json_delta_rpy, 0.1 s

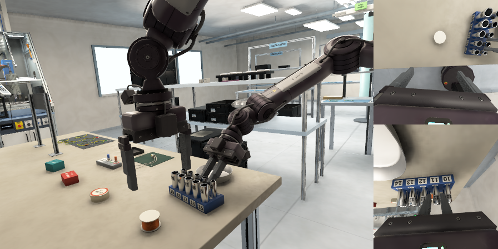R 555 208 859, -2 77 -64, -100 -1 1, 22. L 472 398 966, 0 0 -100, 0 -100 0, 110. Camera 112 608 1133, 77 -60 -19, -62 -78 -8

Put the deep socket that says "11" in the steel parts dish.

{"right": {"grip": 0.00}}
